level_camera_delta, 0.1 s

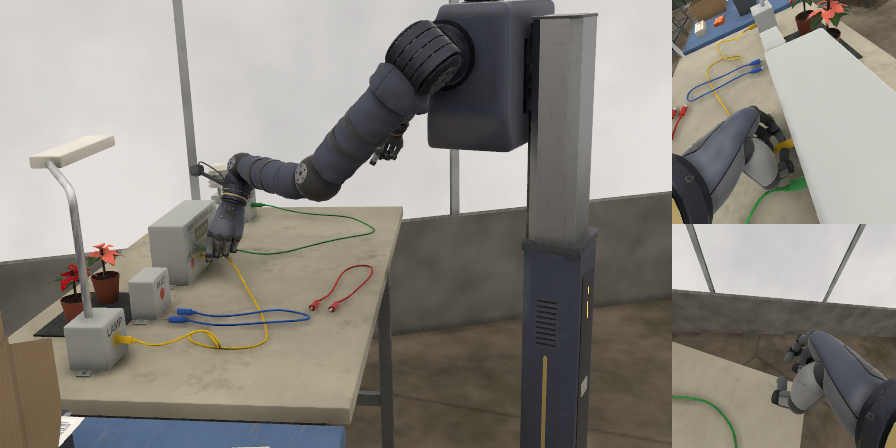R 84 438 2204, -43 90 8, 18 0 98, 13, tips 17 27 106, 17 67 108, 6 43 74, -10 40 66, -21 39 59. L -307 542 1700, -29 94 16, 8 -14 99, 1, tips 17 -35 106, 19 -57 107, 7 -45 62, -10 -43 56, -22 -41 51. Base. Camera 571, -1 27 96, 100 4 0

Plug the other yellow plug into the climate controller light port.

R499500500500500500501t499500500i500501500m500500500l501500499 L496500500500500500499t503487494i503513493m500500501r499501500l500500500 B500500500
